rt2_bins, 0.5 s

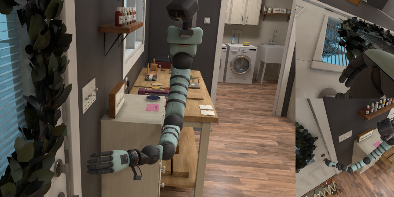R 691 -323 1039, 8 -98 -18, 91 0 41, 19, tips 15 30 124, 22 64 125, 5 64 125, -12 64 121, -32 65 109. Base. Camera 1561 -72 1599, -95 -7 -31, -8 100 4

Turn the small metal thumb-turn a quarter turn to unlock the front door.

0 126 132 128 128 128 128 204 128 128 128 128 128 128 128 128 128 128 128 128 128 128 128 128 128 128
